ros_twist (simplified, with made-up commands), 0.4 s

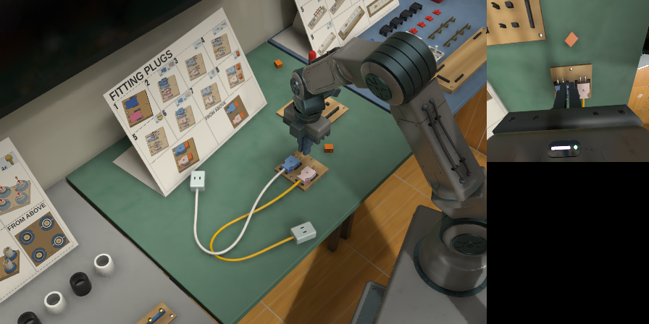R 471 -153 826, 0 -1 -100, -95 31 -1, 5. Base. Camera 147 788 1932, 30 -57 -76, -90 -44 -2

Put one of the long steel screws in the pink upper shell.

twist: {linear: {x: -0.052, y: 0.079, z: -0.034}, angular: {x: 0.00, y: 0.00, z: 0.00}}
gripper: {position: 0.005}
cmd_vel: {linear: {x: 0.000, y: 0.000}, angular: {z: 0.000}}
